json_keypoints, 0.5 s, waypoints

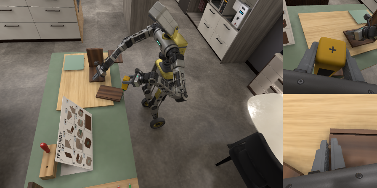R 679 3 916, 70 10 -70, 15 -99 0, 6. L 483 320 1178, 73 -50 -47, -57 -82 0, 42. Base. Camera 709 1097 2019, -27 -58 -77, -95 30 11
{"right": {"points": [595.0, -9.5, 1000.8, 677.4, 16.0, 916.4, 681.3, -10.0, 916.4]}, "left": {"points": [395.4, 380.7, 1233.8, 464.8, 294.8, 1177.7, 500.2, 345.5, 1177.8]}, "base": [0.0, 0.0, 0.000]}

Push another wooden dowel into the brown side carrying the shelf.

{"right": {"points": [594.6, -9.7, 1001.2, 675.8, 22.7, 916.6, 681.7, -17.1, 916.5]}, "left": {"points": [395.4, 380.8, 1234.7, 467.7, 298.9, 1178.7, 497.4, 341.4, 1178.8]}, "base": [0.1, 0.0, 0.000]}
